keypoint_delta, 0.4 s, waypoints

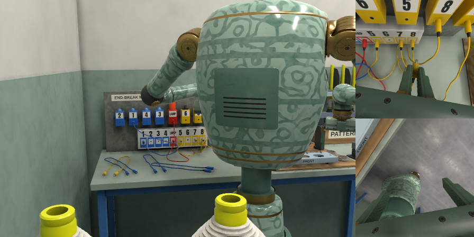R 634 337 1250, 0 100 0, 89 0 -45, 110. L 138 295 1628, 4 87 50, 100 1 -10, 11. Base. Camera 470, 0 17 99, 100 1 0

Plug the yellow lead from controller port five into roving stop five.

R500500500 L494494564461500506483500494 B500500500
